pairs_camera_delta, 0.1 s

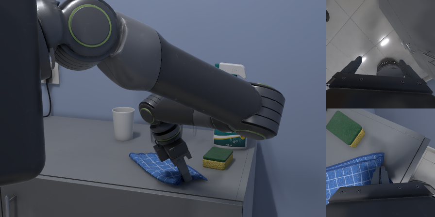R 59 173 1109, 36 84 40, 30 31 -90, 3. L -815 151 997, -1 97 25, 87 -11 48, 110. Camera 461, 1 -97 -25

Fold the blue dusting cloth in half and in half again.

R: position x=-2 y=-23 z=+1 rotation rx=+2.4 ry=-1.0 rz=-0.3 grip=-3 | L: position x=+0 y=+0 z=+1 rotation rx=+0.1 ry=+0.0 rz=+0.0
